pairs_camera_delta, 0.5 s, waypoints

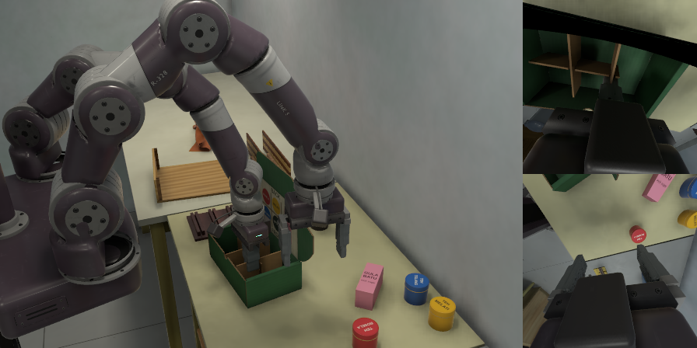R 95 144 1007, 4 88 47, 98 -13 16, 94. L -22 205 1256, 4 88 48, 45 41 -79, 2. Base. Camera 821, -4 -88 -47

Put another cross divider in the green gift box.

R: position x=+0 y=+0 z=+0 | L: position x=+0 y=+10 z=+6 rotation rx=+0.0 ry=-0.2 rz=+0.2 grip=-2 | base forward=+0 left=+0 turn_left=+0.0
